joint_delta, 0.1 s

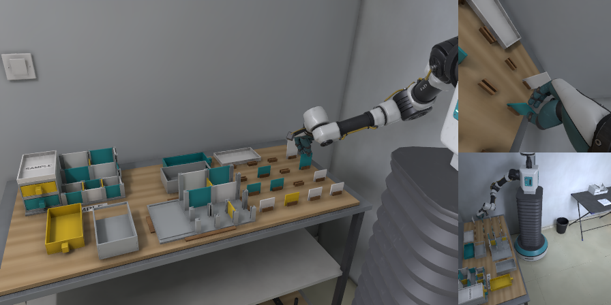R joints -25 52 101 7 -84 77, 241 -587 92, -34 -15 -93, 42 -91 0, 14, tips 15 32 124, 24 61 126, 7 62 126, -10 40 66, -22 39 59. Torso joints 438. Base. Camera 535 656 692, 1 -90 -44, -100 -3 3

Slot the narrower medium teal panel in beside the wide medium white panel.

R519464471469514478489t500504500i499493499m500494499r500500500l500500500 B500500500
